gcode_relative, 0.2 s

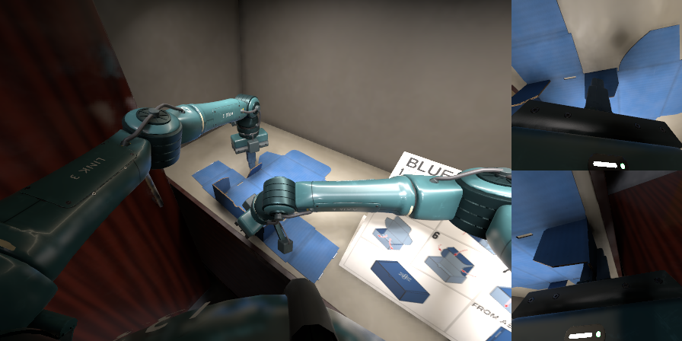R 405 94 34, 25 35 -90, -84 55 -2, 3. L 626 135 52, -5 -8 -100, 55 -84 3, 0. Base. Head 12 42. Camera 109 16 507, 73 15 -67, 20 -98 0

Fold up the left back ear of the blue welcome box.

T1 G91 G1 X0.0 Y0.0 Z0.0 A0.0 B0.0 C0.0 S0.0
T2 G91 G1 X-7.0 Y-11.5 Z-7.8 A-0.7 B2.7 C6.7 S0.0
